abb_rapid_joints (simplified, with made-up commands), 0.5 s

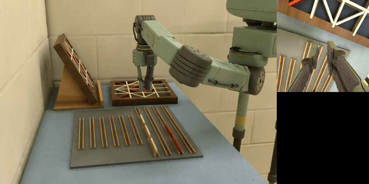R joints -30 105 68 120 66 100 -14, 537 -214 916, -1 -1 -100, -99 -14 1, 18. Torso joints 561. Base. Camera 956 851 1281, -33 -89 -32, -94 34 0
MoveAbsJ [-29.6,104.7,68.4,120.3,65.7,99.8,-13.6], v10, fine, tool0;
g_MoveTo 18.0;
Set_torso [560.7];
Set_base [0.0,0.0,0.0];

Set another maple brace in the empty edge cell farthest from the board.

MoveAbsJ [-48.1,103.2,69.6,122.1,67.6,99.4,17.8], v300, fine, tool0;
